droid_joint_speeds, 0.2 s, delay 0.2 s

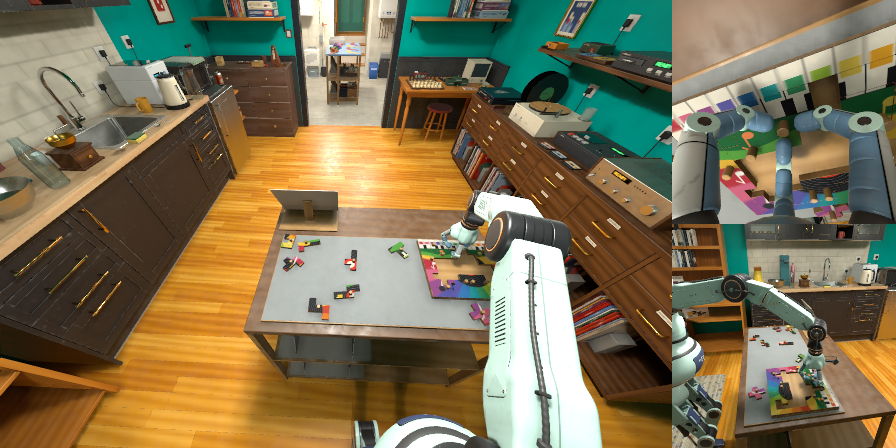R joints 21 67 50 3 58 117, 621 -246 834, 0 1 -100, -76 -64 -1, 25, tips 0 -20 133, 18 10 132, -18 10 133. Torso joints 309. Base. Camera 51 212 1563, 70 2 -72, 3 -100 0

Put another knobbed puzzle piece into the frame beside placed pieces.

[-0.34, -0.34, 0.52, -0.03, -0.16, 0.31, 0.82, 0.000, 0.000, 0.000, 0.000, 0.000, 0.000, 0.000, 0.000, 0.000, 0.000, 0.000, 0.000, 0.00]
